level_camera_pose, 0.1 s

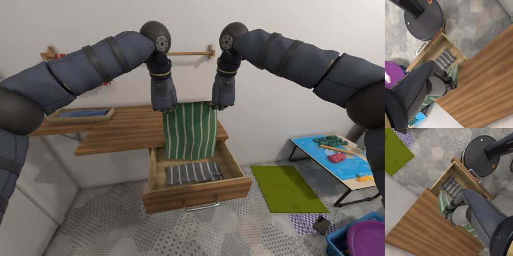R 100 214 509, -18 64 75, 15 77 -62, 0, tips 14 39 125, 21 48 125, 6 48 126, -12 47 122, -28 49 109. L -107 214 476, -5 64 77, -4 -77 64, 0, tips 16 -42 125, 21 -52 126, 4 -46 125, -13 -47 122, -28 -49 109. Base. Head 0 33. Camera 1219, 0 54 84, 100 0 0
R525553377482564575515577438000t500500500i500500500m500500500r500500500l500500500 L473553369495564577496423564000t500500500i500500500m500500500r500500500l500500500 B500500500 E500500

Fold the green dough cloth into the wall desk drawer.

R526556375482564574515577438000t506537481i498482491m499489494r500501500 L474556367495564576496424564000t504464481i497524489m501509495
